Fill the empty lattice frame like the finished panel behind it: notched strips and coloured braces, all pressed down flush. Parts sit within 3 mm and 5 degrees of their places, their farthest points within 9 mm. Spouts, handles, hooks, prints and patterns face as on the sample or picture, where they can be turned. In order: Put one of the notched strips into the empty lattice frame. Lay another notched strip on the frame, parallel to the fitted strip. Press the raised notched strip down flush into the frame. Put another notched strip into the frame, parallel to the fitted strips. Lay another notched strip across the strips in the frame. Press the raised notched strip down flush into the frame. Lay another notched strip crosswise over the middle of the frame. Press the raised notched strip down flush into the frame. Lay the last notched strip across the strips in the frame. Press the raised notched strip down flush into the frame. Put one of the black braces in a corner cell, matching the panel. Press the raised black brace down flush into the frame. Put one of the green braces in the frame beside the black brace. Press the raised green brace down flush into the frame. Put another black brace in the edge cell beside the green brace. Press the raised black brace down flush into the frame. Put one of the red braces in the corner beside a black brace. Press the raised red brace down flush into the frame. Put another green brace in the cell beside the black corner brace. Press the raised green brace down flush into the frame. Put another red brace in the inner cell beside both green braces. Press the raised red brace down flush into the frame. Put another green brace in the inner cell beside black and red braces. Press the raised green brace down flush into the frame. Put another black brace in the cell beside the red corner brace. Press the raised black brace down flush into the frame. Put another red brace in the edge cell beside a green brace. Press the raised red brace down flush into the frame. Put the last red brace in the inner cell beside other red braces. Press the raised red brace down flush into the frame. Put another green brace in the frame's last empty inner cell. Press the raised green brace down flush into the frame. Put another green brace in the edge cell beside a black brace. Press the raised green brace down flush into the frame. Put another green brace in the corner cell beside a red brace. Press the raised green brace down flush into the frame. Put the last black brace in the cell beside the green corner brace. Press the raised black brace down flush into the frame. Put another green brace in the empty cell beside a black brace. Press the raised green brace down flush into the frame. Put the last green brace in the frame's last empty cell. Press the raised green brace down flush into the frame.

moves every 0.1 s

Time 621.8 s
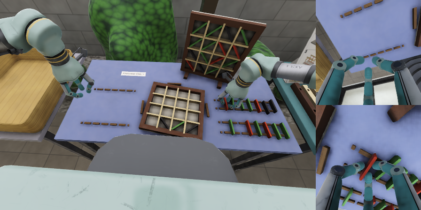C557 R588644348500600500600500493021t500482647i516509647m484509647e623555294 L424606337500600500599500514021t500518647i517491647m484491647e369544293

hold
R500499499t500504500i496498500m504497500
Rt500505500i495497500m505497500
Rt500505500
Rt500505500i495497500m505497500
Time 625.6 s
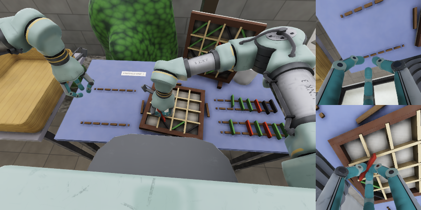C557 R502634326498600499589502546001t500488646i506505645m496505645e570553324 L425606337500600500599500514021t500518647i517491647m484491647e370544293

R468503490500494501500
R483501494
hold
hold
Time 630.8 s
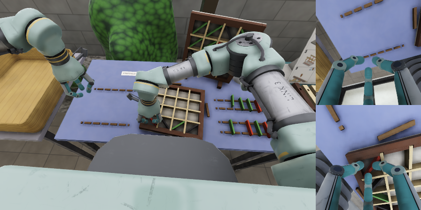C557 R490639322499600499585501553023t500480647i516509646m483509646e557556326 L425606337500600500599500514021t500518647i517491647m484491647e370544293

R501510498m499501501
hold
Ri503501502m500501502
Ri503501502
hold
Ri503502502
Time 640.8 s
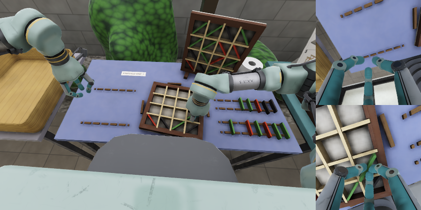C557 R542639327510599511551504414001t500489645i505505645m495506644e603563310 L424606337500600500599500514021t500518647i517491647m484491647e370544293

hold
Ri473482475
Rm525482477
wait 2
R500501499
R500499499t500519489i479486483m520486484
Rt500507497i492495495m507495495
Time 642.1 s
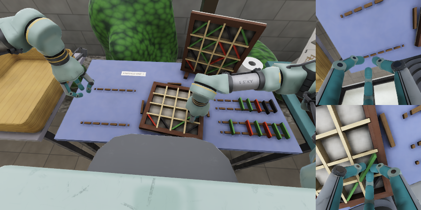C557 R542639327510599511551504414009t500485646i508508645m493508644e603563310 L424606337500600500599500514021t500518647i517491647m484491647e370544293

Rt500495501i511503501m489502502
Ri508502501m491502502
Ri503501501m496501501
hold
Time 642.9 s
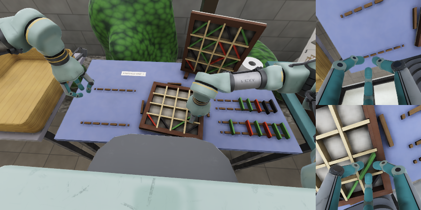C557 R542637326510599511551504414024t500480647i517510646m483510646e603562310 L424606337500600500599500514021t500518647i517491647m484491647e370544293

R500487503498500503500
R499490506496499506500
R498495509494498509500
R497501508493498509500
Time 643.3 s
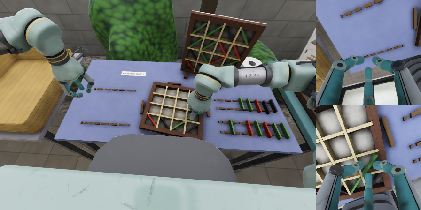C557 R541634328503600506552504415024t500480647i517510646m483510646e606561309 L424606337500600500599500514021t500518647i517491647m484491647e370544293

R498506506495498507500e504506496
R499510502497499504500
R500512500
R500514499
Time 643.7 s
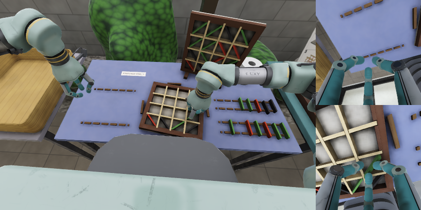C557 R540637330498600503553503415024t500480647i517510646m484510646e607562308 L424606337500600500599500514021t500518647i517491647m484491647e370544293

R501517499i500499501m499499501
R501517499
R501514499i501500501m498500502
R501511499
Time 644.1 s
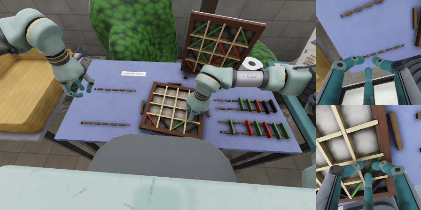C557 R540640330498600502553503415022t500480647i516509645m484509645e606565308 L425606337500600500599500514021t500518647i517491647m484491647e370544293

Ri502501502
Ri502501502m497501502
R501509499i503501503
Rm496501503
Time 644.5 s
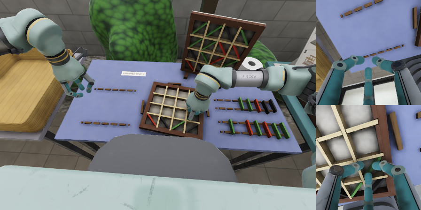C557 R540640330499600502553503415022t500480647i516509645m484510645e606565308 L425606338500600500599500514021t500518647i517491647m484491647e370544294

hold
Ri504501503m496501503
R501506499
R501500499
R503491498500499500500i505502503m495502503
R506480497500498500500
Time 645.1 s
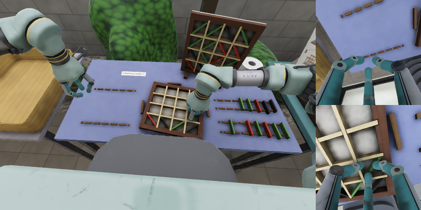C557 R541639330499600502553502415026t500480647i518510648m481510648e606564308 L425606337500600500599500514021t500518647i517491647m484491647e370544293

R516474494501494500500t500503499i497498499m503498499
R530476491501488500500t500502500i497499499m503498499
R545484487500482500500i497499498m503498498
R557492485499477500500m501500499
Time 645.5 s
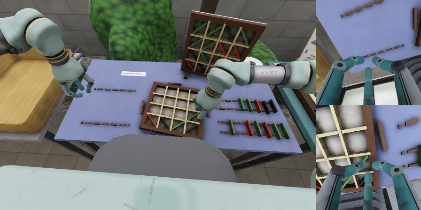C557 R550632327499600502564503424021t500482647i516509647m484509647e614558303 L425606337500600500599500514021t500518647i517491647m484491647e370544293

R563496484499475500500
R566499483500474500500
R566499483500473500500
R566500482500473499500
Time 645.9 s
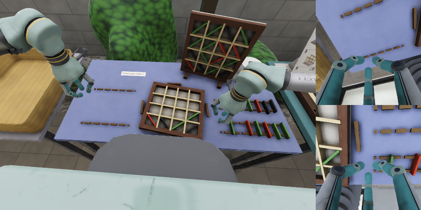C557 R571632322498600501584503446021t500482647i516510646m484509646e628553287 L424606337500600500599500514021t500518647i517491647m484491647e369544293

R566502483500473499500
R566506483500473499500
R564510483499473499500
R562513483499474499500
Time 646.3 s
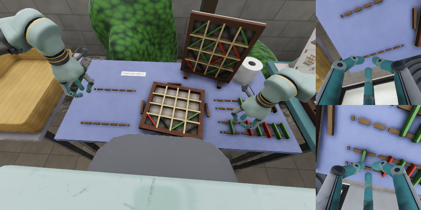C557 R593634317498600500596502473021t500482647i516510646m484509646e638551270 L424606337500600500599500514021t500518647i517491647m484491647e369544293

R553513486500478499500
R541510489500483499500
R525506492500489499500
R513503496
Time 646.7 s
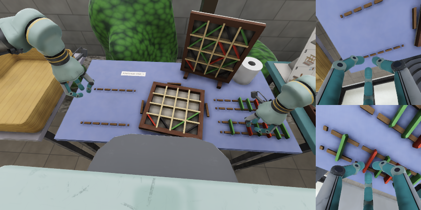C557 R605638314499600500600501491021t500482647i516510646m484509646e641552259 L424606337500600500599500514021t500518647i517491647m484491647e369544293

hold
R501499499
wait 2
R499502501500499500500
R498507503500498499500
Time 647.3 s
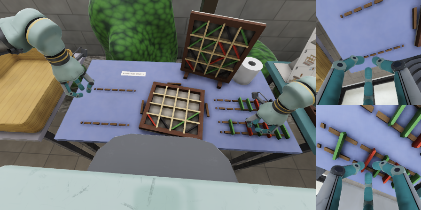C557 R606638313499600500600501492021t500482647i516510646m484509646e642552258 L424606337500600500599500514021t500518647i517491647m484491647e369544293

R498512503
R499515501e497502511
R499513500
R500509499
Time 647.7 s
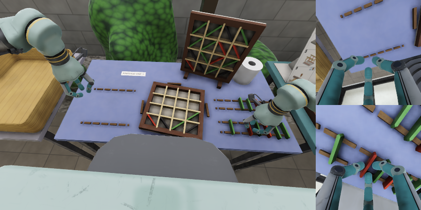C557 R606643314500600500600500494021t500482647i516510646m484509646e641553261 L424606337500600500599500514021t500518647i517491647m484491647e369544293

R500505499
R500502499
hold
Rt500504500i497498500m503498500
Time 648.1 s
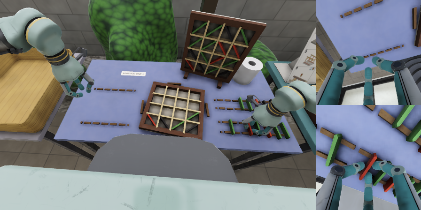C557 R606644314500600500600500494021t500482647i516510646m484509646e640553262 L424605337500600500599500514021t500518647i517491647m484491647e369543293

Rt500505500i496498500m504498500
Rt500505500i496498500m504498500
Rt500505500i496498500m504498500
Rt500501500i496497500m504497500
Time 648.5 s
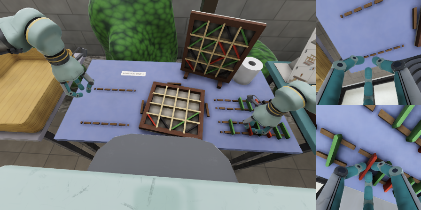C557 R606644314500600500600500494013t500486647i513508647m488508647e640553262 L424606337500600500599500514021t500518647i517491647m484491647e369543293

Ri496497500m500499500
Ri495497500m499500500
Ri495496499
Rt500502499i499498499m501499499
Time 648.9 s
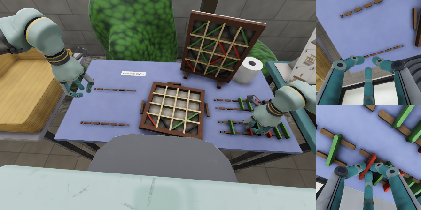C557 R606644314500600500600500494010t500486647i509506647m488507647e640553262 L424606337500600500599500514021t500518647i517491647m484491647e369543293

Rt500512494i488492491m514492492
Rt500522487i477485481m525485482
Rt500528482i470481473m530482475
Ri474481476
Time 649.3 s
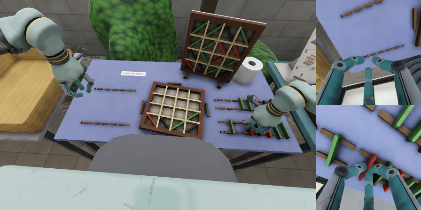C557 R606644314500600500600500494002t500488646i505505645m494505644e640553262 L424606337500600500599500514021t500518647i517491647m484491647e369543293

Ri473482475
Rt500526483
hold
hold
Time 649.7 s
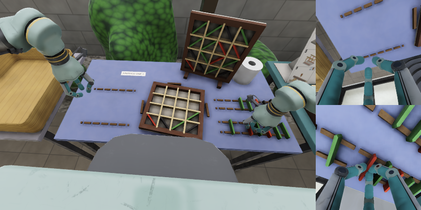C557 R606644314500600500600500494002t500488646i505505644m495505644e640553262 L424606337500600500599500514021t500518647i517491647m484491647e369543293

R500492499
R500485499
R499474499
R495468499500502500500
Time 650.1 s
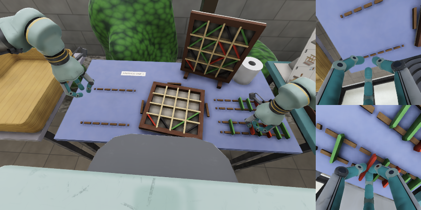C557 R606639314500600500600500494002t500488646i505505644m495505644e641552261 L424606337500600500599500514021t500518647i517491647m484491647e369543293

R484470502501505500500
R471476505500510500500
R454486509500515500500
R441492512500520501500
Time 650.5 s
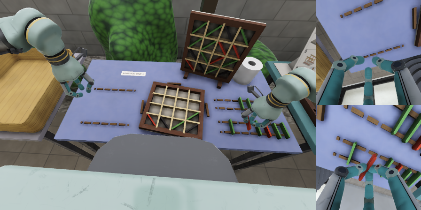C557 R596632317500600500598500482002t500488646i505505644m495505644e640550264 L424605337500600500599500514021t500518647i517491647m484491647e369544293

R432497513500523501500
R429499513500524501500e470506559
R428499513500524501500
R428499513501525501500
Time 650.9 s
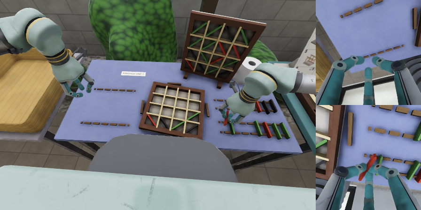C557 R573632321500600500590500457002t500488646i505505644m495505644e631551282 L424606337500600500599500514021t500518647i517491647m484491647e369544293

R428499512501525501500
R428500513501525501500
R428501513500525501500
R429503513500525501500
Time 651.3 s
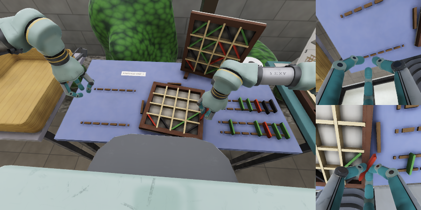C557 R550632326499600501575501434002t500488646i505505644m495505644e617556300 L424606337500600500599500514021t500518647i517491647m484491647e370544293

R431505512500524500500
R436506511501522500500
R449505509501518500500
R464504506501513501500
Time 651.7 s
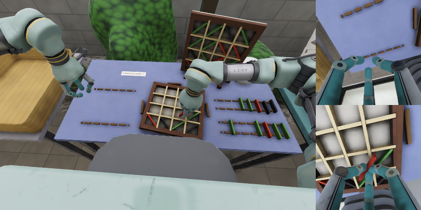C557 R530635330500600501557501418002t500488646i505505644m495505644e599562312 L425606337500600500599500514021t500518647i517491647m484491647e370544293

R480501503
hold
hold
hold
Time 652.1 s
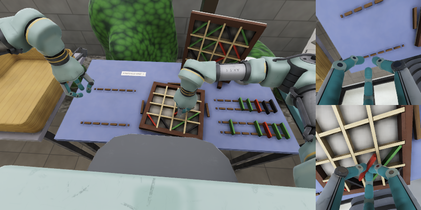C557 R526635330499600502554502416002t500488646i505505644m495505644e595564315 L425606337500600500599500514021t500518647i517491647m484491647e370544293

hold
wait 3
R502499499
R503499499500501500500
hold
